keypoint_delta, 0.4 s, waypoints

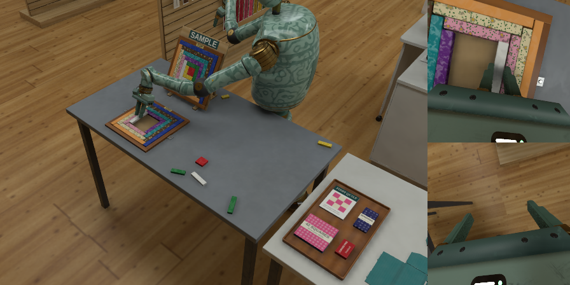R 51 1158 2436, -25 93 28, 69 -3 73, 110. L -376 1273 1623, -30 89 -34, -76 0 65, 20. Base. Camera 1313, 0 67 74, 100 0 0

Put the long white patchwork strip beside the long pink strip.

R500500500 L501508505501494485488494497 B500500500
